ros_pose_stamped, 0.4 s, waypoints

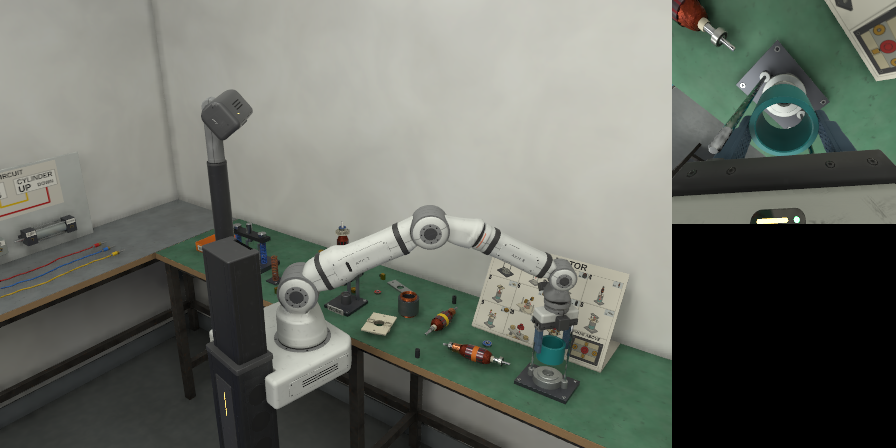R 552 -503 931, 0 0 -100, 89 -47 0, 73. Base. Camera -795 -1213 1899, 59 71 -38, 77 -64 -3
pose: {position: {x: 0.5516, y: -0.5028, z: 0.9307}, orientation: {x: 0.856, y: 0.517, z: 0.001, w: 0.000}}
gripper: {position: 0.0730}
base: {forward: 0.0000, left: 0.0000, turn_left: 0.000}

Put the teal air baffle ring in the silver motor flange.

pose: {position: {x: 0.5514, y: -0.5024, z: 0.8833}, orientation: {x: 0.856, y: 0.517, z: 0.001, w: 0.002}}
gripper: {position: 0.0634}
base: {forward: -0.0001, left: 0.0000, turn_left: 0.000}
